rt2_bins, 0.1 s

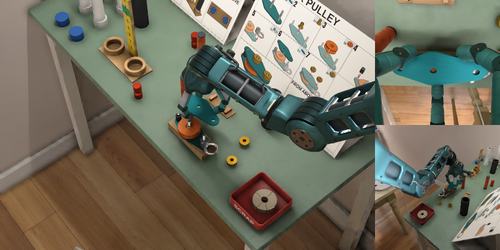R 600 28 86, 0 0 -100, -83 56 0, 60, tips 0 -38 152, 31 18 152, -35 20 152. Base. Camera -105 724 1316, 45 -41 -80, -70 -71 -3

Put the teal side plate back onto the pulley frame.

0 128 135 127 128 129 129 177 128 128 128 128 128 128 128 128 128 128 128 128
